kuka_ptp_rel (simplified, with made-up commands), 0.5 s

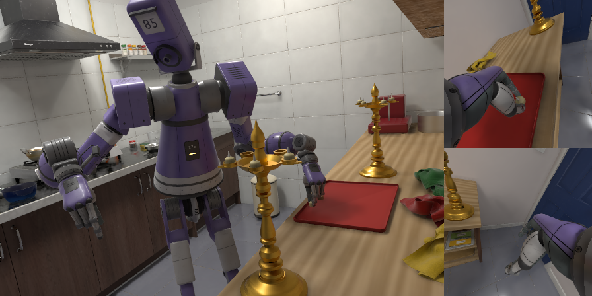R joints 5 46 25 126 61 -82 18, 381 -331 193, 0 26 -97, 100 0 0, 52, tips 15 1 125, 15 93 126, 6 43 74, -10 40 66. L joints -24 14 43 125 61 -69 -36, 215 372 40, 0 -8 -100, -98 17 -2, 8, tips 15 -30 124, 15 -61 125, 6 -45 63, -10 -42 56. Torso joints 502. Base. Camera 1231 -257 505, -94 29 -19, 32 94 -12

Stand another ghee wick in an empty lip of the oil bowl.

R: PTP_REL {A1 0.03, A2 0.02, A3 0.05, A4 0.02, A5 0.04, A6 -0.02, A7 0.02}
R: GRIP(52.1)
L: PTP_REL {A1 7.68, A2 15.56, A3 -1.11, A4 7.62, A5 8.61, A6 -12.97, A7 9.26}
L: GRIP(0.0)
